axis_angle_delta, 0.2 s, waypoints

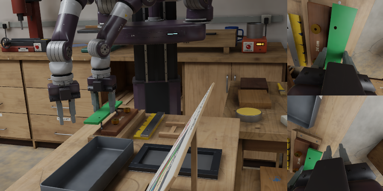R 565 -307 90, 0 0 -100, 33 -94 0, 27. L 416 -204 73, -1 0 -100, -27 -96 0, 53. Base. Camera 1640 -25 478, -96 -3 -28, -1 100 -5

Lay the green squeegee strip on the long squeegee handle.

right position: 0.0 0.0 0.0
left position: 0.2 0.2 -0.3; gripper: 4.4
base: 0.0 0.0 0.0
